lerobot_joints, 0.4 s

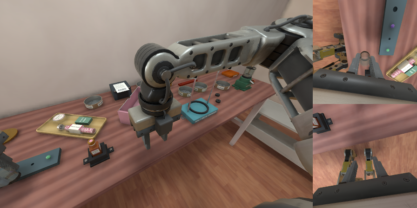R joints 109 35 -94 128 -73 86 -98, 300 -90 173, 0 0 -100, 18 -98 0, 43. L joints 117 71 -115 124 -82 86 -43, 354 287 135, 0 0 -100, 100 -6 0, 27. Torso joints 362. Base. Camera 121 -28 448, 74 -26 -62, -33 -94 0
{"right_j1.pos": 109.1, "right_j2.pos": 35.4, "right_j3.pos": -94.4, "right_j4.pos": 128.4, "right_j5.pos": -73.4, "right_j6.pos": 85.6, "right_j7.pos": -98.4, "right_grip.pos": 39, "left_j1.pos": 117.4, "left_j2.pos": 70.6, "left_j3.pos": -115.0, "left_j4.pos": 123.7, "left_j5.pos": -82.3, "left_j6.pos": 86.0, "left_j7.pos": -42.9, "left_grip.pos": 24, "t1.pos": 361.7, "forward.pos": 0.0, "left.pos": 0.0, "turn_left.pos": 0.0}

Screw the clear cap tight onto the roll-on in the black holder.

{"right_j1.pos": 109.0, "right_j2.pos": 35.4, "right_j3.pos": -94.5, "right_j4.pos": 128.5, "right_j5.pos": -73.6, "right_j6.pos": 85.5, "right_j7.pos": -98.4, "right_grip.pos": 39, "left_j1.pos": 114.7, "left_j2.pos": 50.2, "left_j3.pos": -111.6, "left_j4.pos": 116.9, "left_j5.pos": -77.4, "left_j6.pos": 81.2, "left_j7.pos": -14.2, "left_grip.pos": 17, "t1.pos": 362.6, "forward.pos": -0.1, "left.pos": -0.1, "turn_left.pos": 0.0}
